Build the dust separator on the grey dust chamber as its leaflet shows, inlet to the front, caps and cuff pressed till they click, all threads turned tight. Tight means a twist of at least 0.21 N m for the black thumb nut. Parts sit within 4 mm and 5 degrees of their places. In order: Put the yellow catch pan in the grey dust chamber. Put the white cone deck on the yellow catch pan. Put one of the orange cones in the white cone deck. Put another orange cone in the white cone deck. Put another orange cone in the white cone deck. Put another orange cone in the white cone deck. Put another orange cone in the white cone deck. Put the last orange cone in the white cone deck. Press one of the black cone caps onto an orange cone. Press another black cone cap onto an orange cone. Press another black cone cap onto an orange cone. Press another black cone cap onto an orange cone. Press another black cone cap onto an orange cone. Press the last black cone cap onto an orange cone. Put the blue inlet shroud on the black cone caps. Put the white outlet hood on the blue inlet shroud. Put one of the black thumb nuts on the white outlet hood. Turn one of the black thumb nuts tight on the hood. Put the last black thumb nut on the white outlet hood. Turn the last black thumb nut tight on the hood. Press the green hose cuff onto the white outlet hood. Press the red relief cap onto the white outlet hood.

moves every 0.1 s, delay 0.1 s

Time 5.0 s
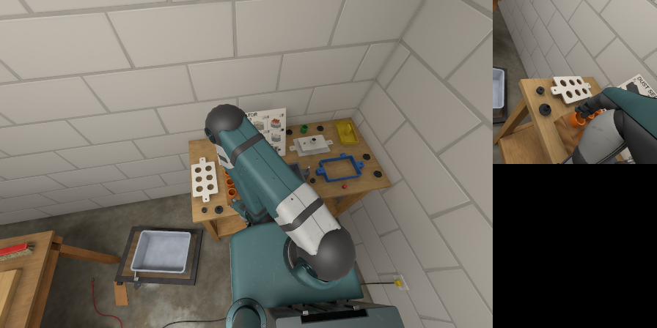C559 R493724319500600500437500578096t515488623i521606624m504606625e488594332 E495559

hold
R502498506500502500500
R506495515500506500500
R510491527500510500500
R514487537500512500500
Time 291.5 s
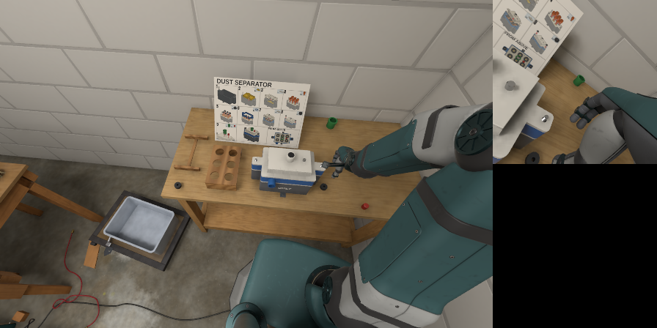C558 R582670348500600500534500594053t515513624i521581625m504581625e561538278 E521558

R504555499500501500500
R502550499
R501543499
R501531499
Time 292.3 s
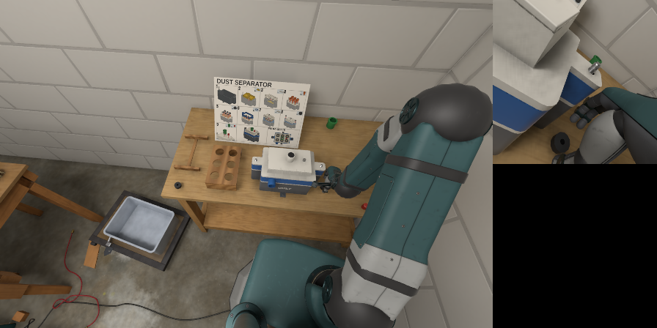C558 R584699348500600500535500594053t515513624i521581625m504581625e572559306 E521558

hold
R500503500t500505500i500495500m500495500
R499509500
R499514500t500505500i500495500m500495500
R500515500i500499500m500499500
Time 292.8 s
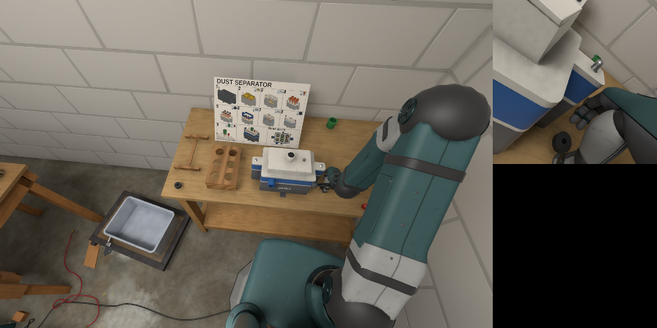C558 R584701348500600500535500594047t515516624i521577625m504577625e572561308 E521558

R500512500i500499500m500499500
R500506500t500503500i500498500m500499500
Rt500501500i500499500
hold
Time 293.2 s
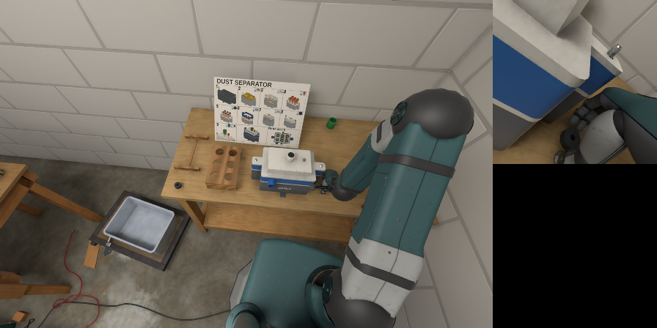C558 R583705348500600500535500594042t515519624i521575625m504576625e574565311 E521558

Rt500504500i500496500m500495500
hold
Rt500504500m500495500
Rt500504500i500496500m500495500
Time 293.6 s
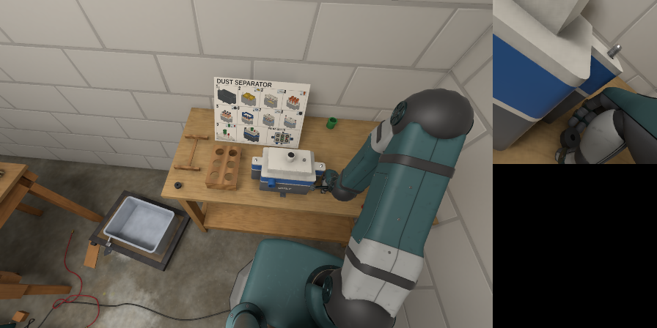C558 R584705348500600500535500594034t515522624i521571625m504571625e574565311 E521558

Rt500504500i500496500m500495500
Rt500504500m500495500
Rt500504500i500496500m500495500
Rt499500500m500499500
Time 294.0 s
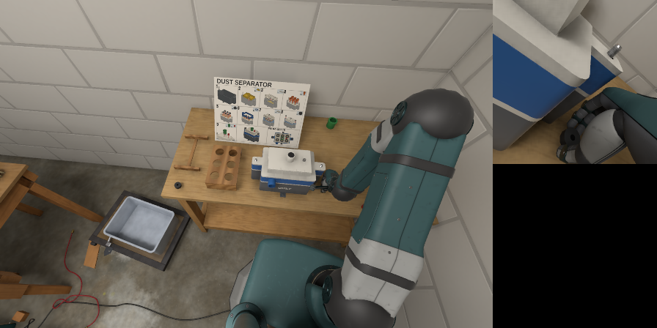C558 R584705348500600500535500594026t516526625i521567625m504566625e574565311 E521558

Ri500496501
Ri500496500
Ri500495500
Rt501506499i500499499m500498499
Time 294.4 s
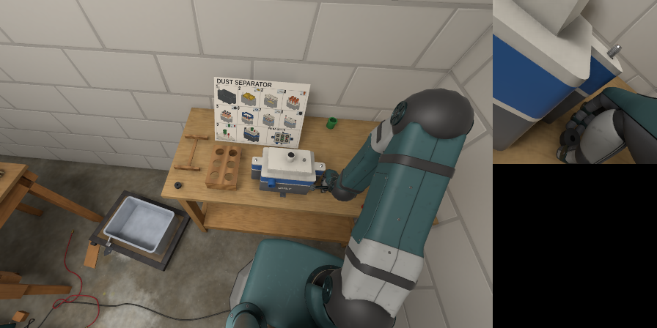C558 R584705348500600500535500594025t515525625i521564626m504565626e574565311 E521558

Rt501509498i500498499m500497499
hold
R500498500t501508498i500496499
R500491500t501509498i499495498m500496499
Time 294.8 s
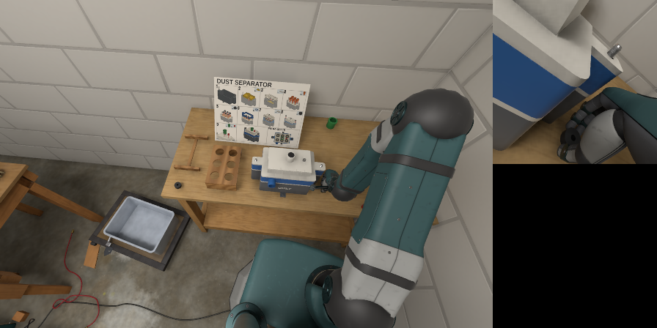C558 R583705348500600500535500594022t515527624i521564625m504565625e574565311 E521558

R500488500
R500491500
Rt500509498i500495499
hold
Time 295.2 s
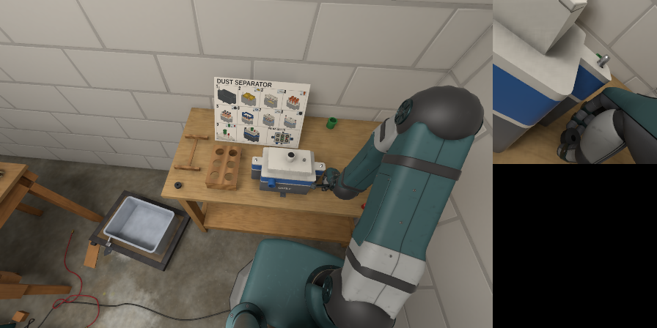C558 R583702348500600500535500594022t516527624i521564625m504565625e573562309 E521558

hold
R500490500500499499500
R500478501
R500465501
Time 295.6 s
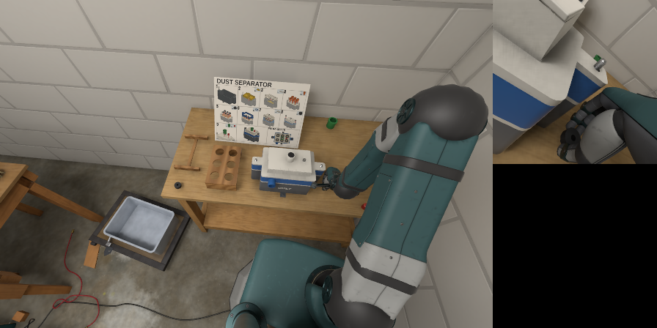C558 R583699348500600500534500594022t516528624i521564625m504565625e572561307 E521558

R499457501
R497450502500499500500
R494448504500498500500t499509498
R489449509500497500500t499510497i500494498m500495498
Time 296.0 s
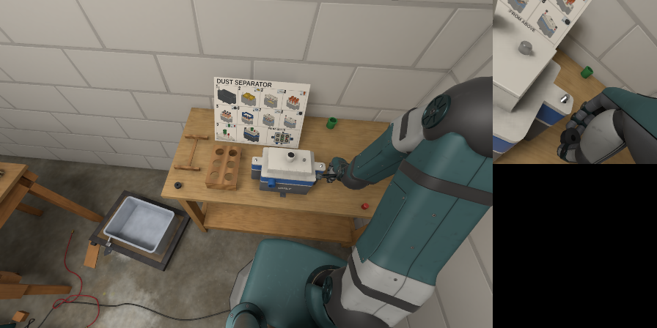C558 R583681349501600500533500594022t516528624i521564625m504565625e567548294 E521558

R484455514500495500500t500512497i500493498
R479470518500494500500
R478488518499494500500
R485504512499496501500t500508498i499496499m501496498
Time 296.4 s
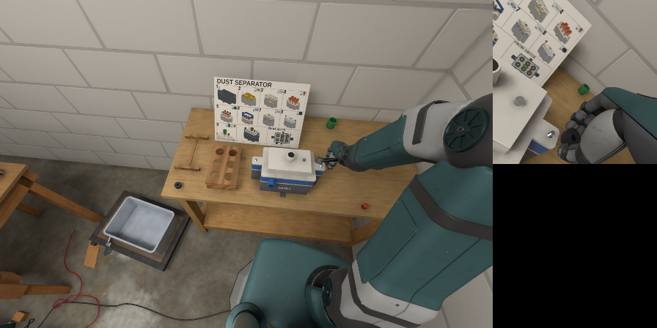C558 R576665355501600500526499596021t515528624i522563625m504565625e560539280 E521558

R493512506500498500500
R498510501
hold
hold
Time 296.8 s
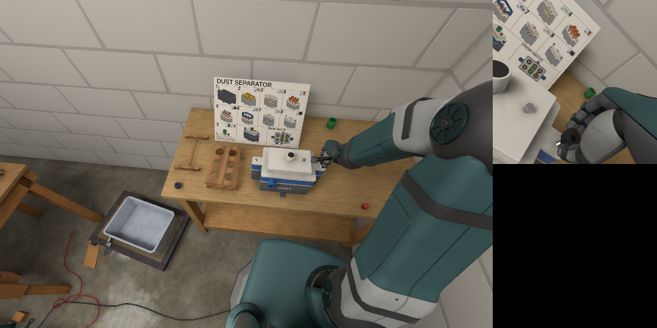C558 R573668357500600500523500597021t515528624i521563625m504565625e559540283 E521558

hold
R499503500
R498506500
R498505501
hold
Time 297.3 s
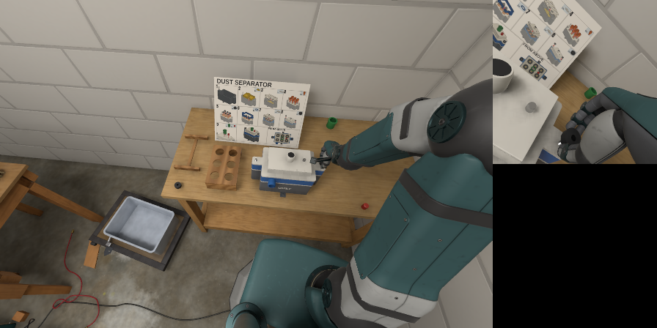C558 R573670357500600500523500597021t515528624i521563625m504565625e559541285 E521558

R500500500
hold
R500501500
R500503500
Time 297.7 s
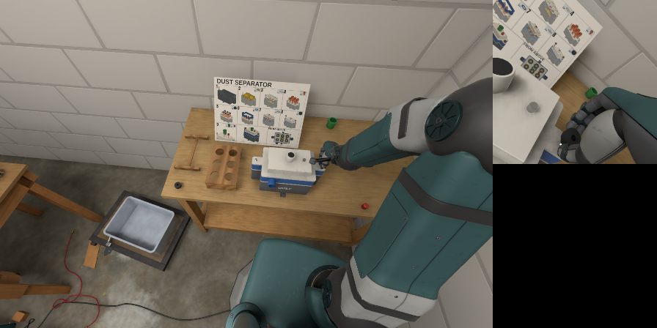C558 R573670357500600500523500597021t515527624i521563625m504565625e559541285 E521558

R500504500
R500503500
hold
hold
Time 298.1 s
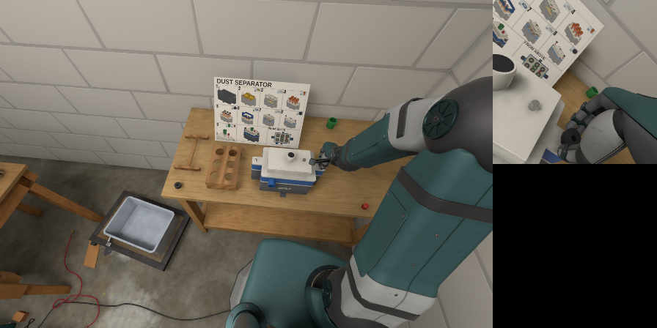C558 R573671357500600500523500597021t515527624i521563625m504565625e559542286 E521558

Rt500504499i500498499m500498499
Rt500499500i500499500m500499500
Rt500498500i500502500m500502500
Rt500496500i500504500m500504500
hold
Rt500498500i500504500m500503500
Ri500503500
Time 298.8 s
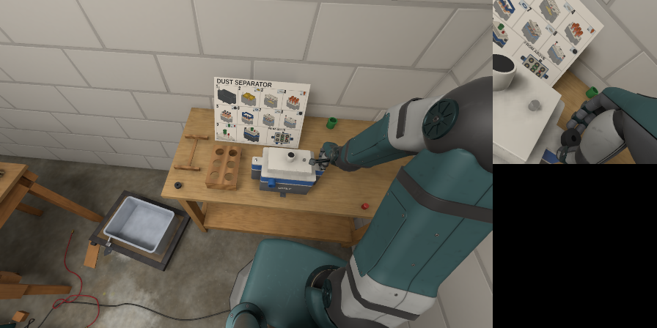C558 R573671357500600500523500597029t515523624i521566625m504568625e560542286 E521558

Ri500503500m500501500
R504500499500501500500m500501500
R510500497500503500500
R514500496500504500500
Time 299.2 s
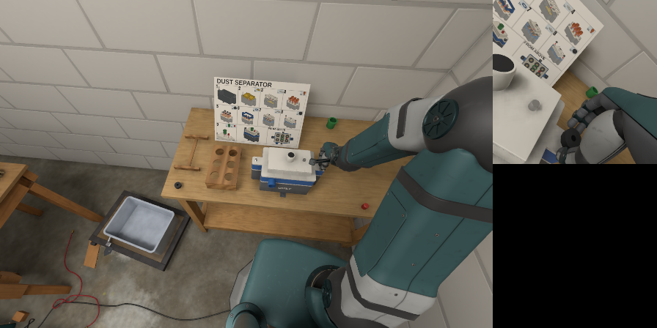C558 R573671357500600500524500597032t515523624i521570625m504570625e560542286 E521558

R515499496500504500500
R511499498
R506500499500501500500
hold
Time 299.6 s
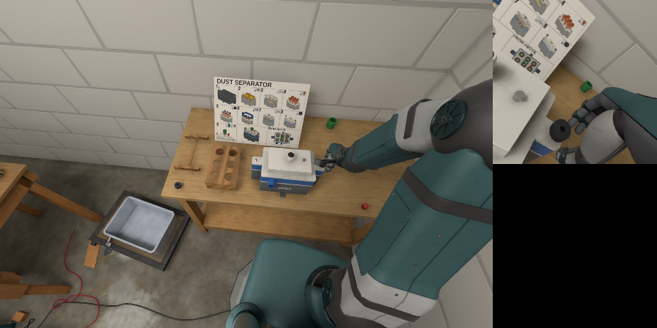C558 R578671356500600500529500596032t515523624i521570625m504570625e561542286 E521558

hold
hold
R502499510
R502499518500499500500
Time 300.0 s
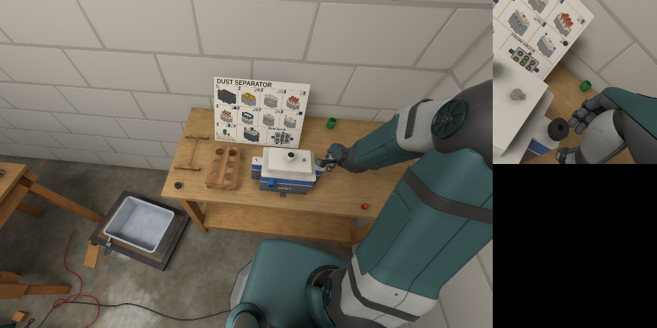C558 R579671356500600500529500596032t515523624i521570625m504570625e562542286 E521558

R493500513500497500500
R483500503500496500500t501501500
R478499504500495500500
R478500510500495500500t508504500
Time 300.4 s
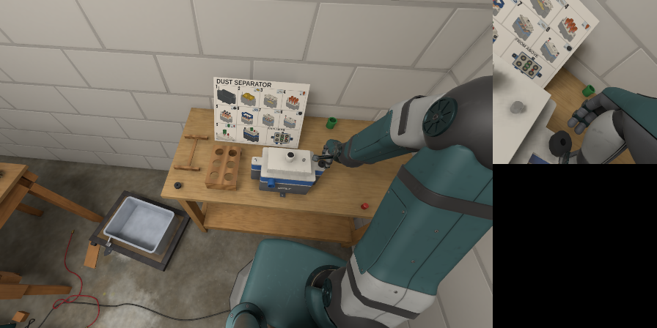C558 R575671360500600500525500597036t508519624i521570625m504570625e560543288 E521558

R481500503501496500500t510509500
R486500490501498500500t509514499
R489500479t505511499
R493500477t499502500
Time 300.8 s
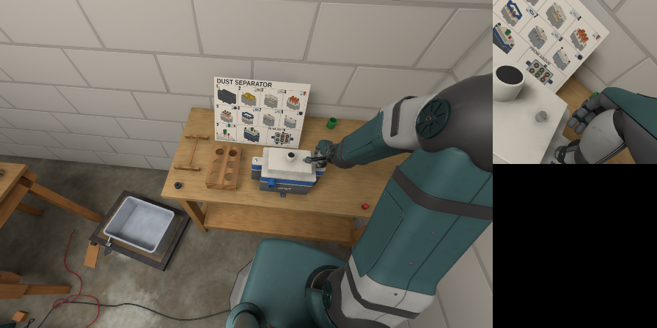C558 R569671358500600500520500598030t518525624i521570625m504570625e558542287 E521558

R505500487500502500500t497498500
R519501495499505500500
R527501493499507500500t498497500m499492499
R527501489500507500500m499491498
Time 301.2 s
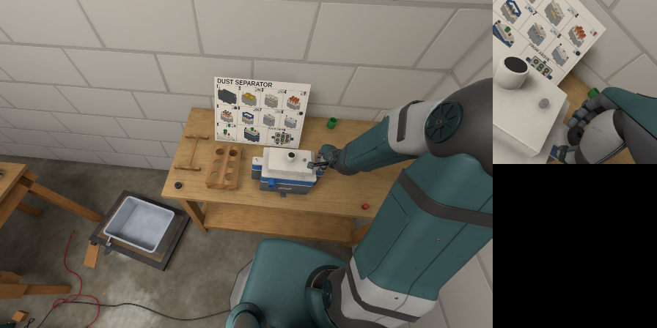C558 R572671354500600500523500597034t516524624i522572625m505576626e559541284 E521558

R520501497500505500500i499495500m500493499
R513500511i499491500m500499500
R509500521i499493499m500501500
R505501522499499500500i500498499m500502500
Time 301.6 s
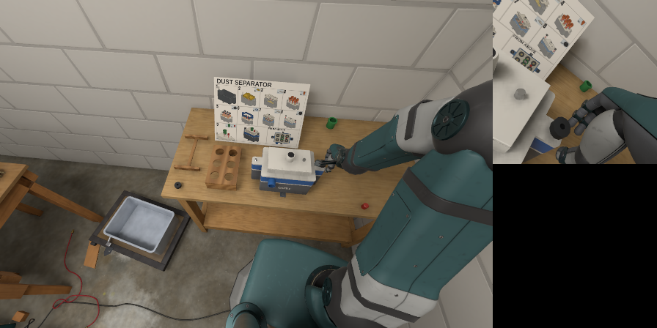C558 R578671356500600500529500596031t515523624i521570626m504568625e561542285 E521558

R494500512500497500500i500501500
R483500502500496500500
R478499504501495500500t504503500
R478499510500495500500
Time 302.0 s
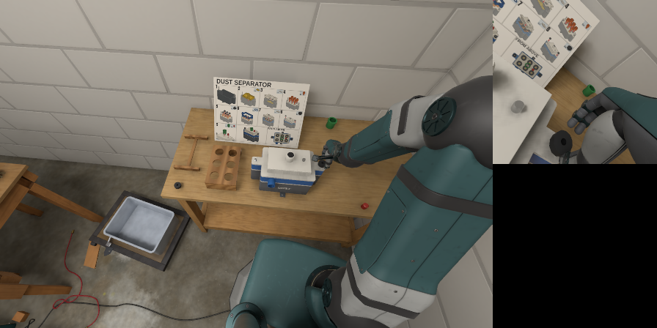C558 R575672360500600500525500597036t507519624i521570625m504570625e560543288 E521558

R482500503500496500500t511509500
R486500490501498500500t509513500
R489500479501499500500t505511499
R493500477t499502500
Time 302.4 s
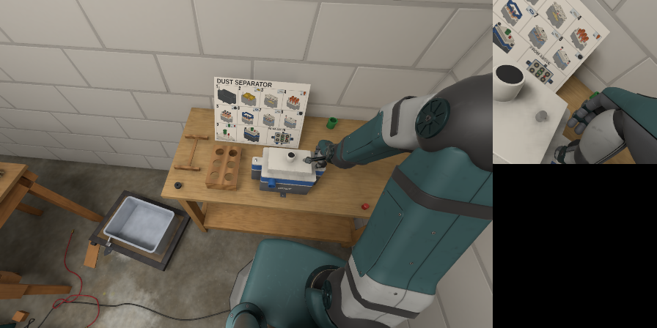C558 R569671358500600500520500598031t518524624i521570625m504570625e558542287 E521558

R506500487500502500500t497498500
R519501495499505500500
R526501493499507501500m500492499
R526501489499507500500m499491498
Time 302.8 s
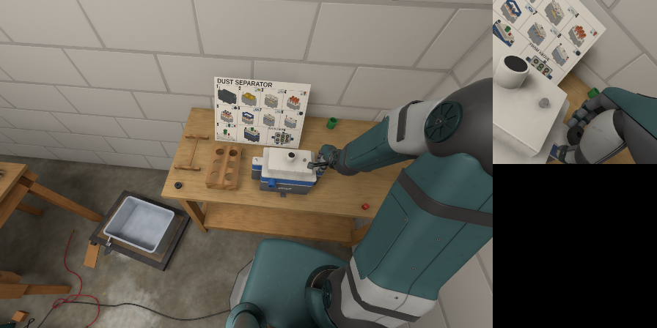C558 R572671354500600500523499597034t516524624i522572626m504576626e559541284 E521558

R520501497499505500500t499499500m500493498
R514500510i499491499m500499500
R509500521i499492499m500501501
R505500523500499500500i500498500m500502501
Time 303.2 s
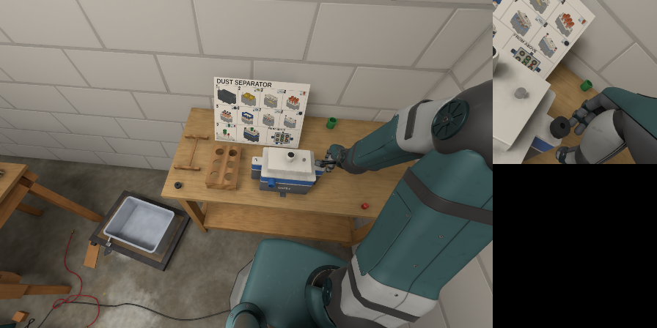C558 R579671356500600500529500596031t515523624i521570626m504568625e561542285 E521558

R494500513501497500500i500501500
R483500502501496500500m500501500
R478500504501495500500t504503500
R478500510500495500500t509503500
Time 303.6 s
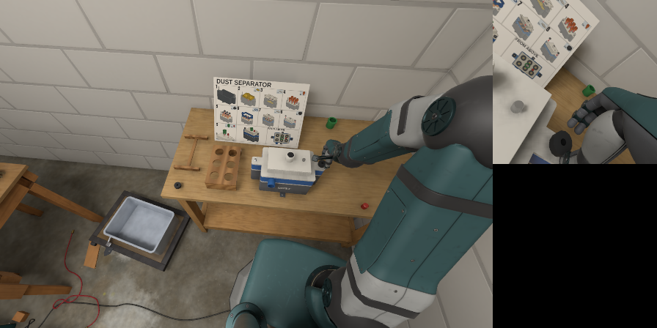C558 R575672360500600500525500597036t507519624i521570625m504570625e560543288 E521558

R482500503500496500500t512508500
R486500490t510514499
R489499479501499500500t505511499
R493499477t499502500
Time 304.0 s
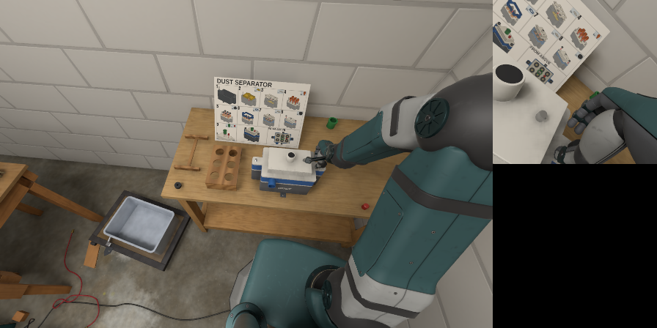C558 R569672358500600500520500598031t518524624i521570625m504570625e558542287 E521558

R505500487500502500500t497498500
R519502495499505500500
R526502493499507500500t498498500m499492498
R527501488499507500500m499491498
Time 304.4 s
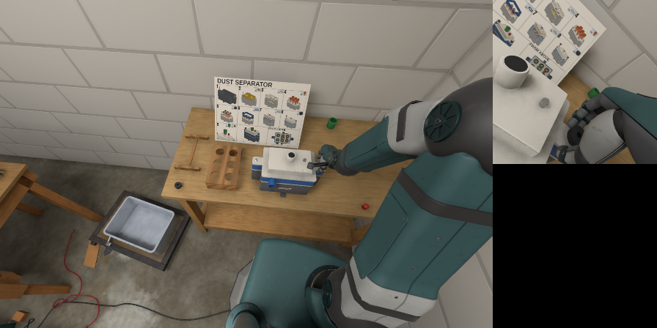C558 R572672354500600501523499597035t516524624i522572626m504576627e559541284 E521558

R520500497499505500500m500493498
R513500509i499491499m500499500
R507500512500501500500i499492499m500502501
R504501505i500498500
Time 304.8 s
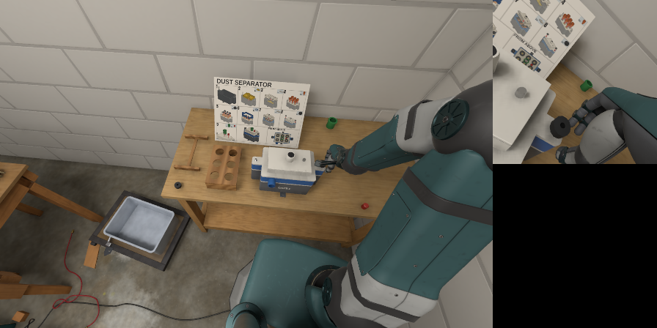C558 R578672355500600500529500596031t516523624i521570625m504568625e561542285 E521558

R502500500i500501500
hold
R500500502
R501500510
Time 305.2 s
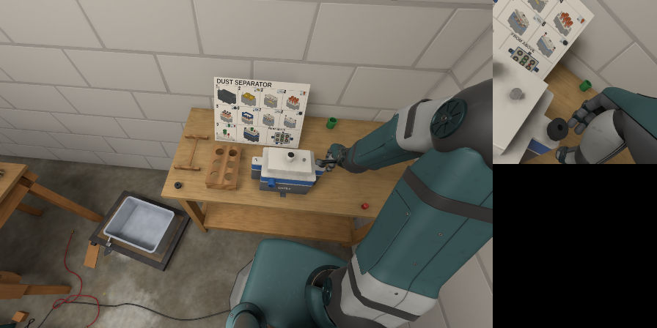C558 R579672356500600500529500596031t516524624i521570625m504570626e562542286 E521558

R501499516500499500500
R493499511500497500500
R483500503500496500500
R478500505500495500500
